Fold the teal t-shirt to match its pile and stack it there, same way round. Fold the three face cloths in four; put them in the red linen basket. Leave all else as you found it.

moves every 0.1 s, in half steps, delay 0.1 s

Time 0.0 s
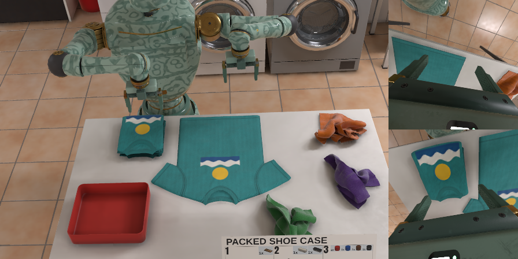C545 R422820602500600500600500502110e351767614 L516818636501600500600499502110e566788683

hold
R503494501 L504492495
R508484502 L510484490496500500500
R513480502 L514480485
R513478502e506494499 L515478482495500498500e500494496
R511478503e512486500 L514476480495500498500e500488496
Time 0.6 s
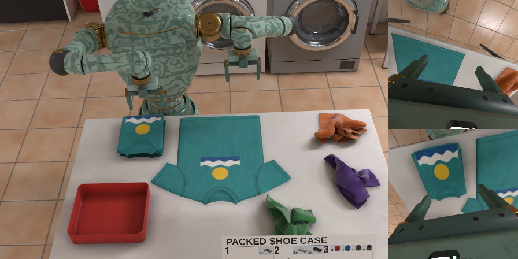C545 R424817603500600500600500502110e352765614 L519815634500600498600500502110e566788683

R511478503 L513476483495500498500
R513478502 L513476483496500500500
R513478502 L515476482496500500500
R513478502 L517476481495500498500
R513476502 L515474482495500498500
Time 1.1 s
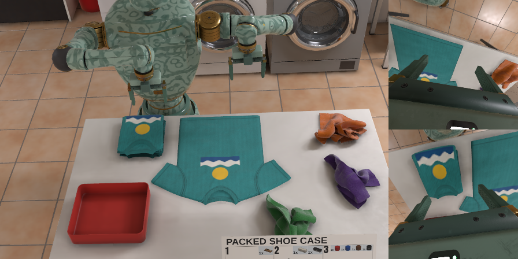C545 R427811603499600500600501502110e356762615 L523809628501600492600500502110e565786682

R513476502 L515474482496500500500
R515472503 L521468477493500499500
R524456502 L529450463490500499500
R532444505 L540436452486500499500
R535438505 L544432448484500500500
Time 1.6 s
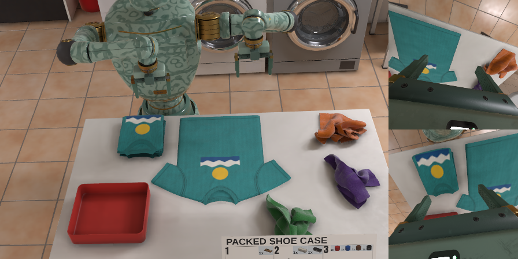C545 R433802603500600500600500502110e361757616 L529799620501599485600500502110e565782680

R535438505 L542434449486500499500
R536440503 L542432449486500499500
R534440504 L544432448484500500500e488464484
R534440504 L544432448483500498500e489456488
R534440504 L544430448483498498500
